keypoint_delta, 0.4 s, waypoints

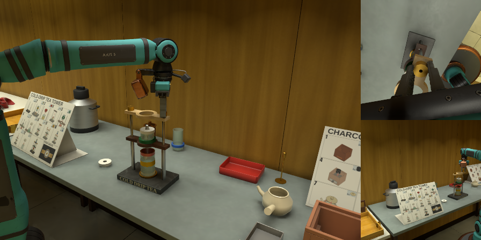R -59 302 991, 0 100 0, -1 0 -100, 26. Base. Camera 610, 0 32 95, 100 -1 0

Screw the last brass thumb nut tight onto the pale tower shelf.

R500500500517501465483501535 B500500500
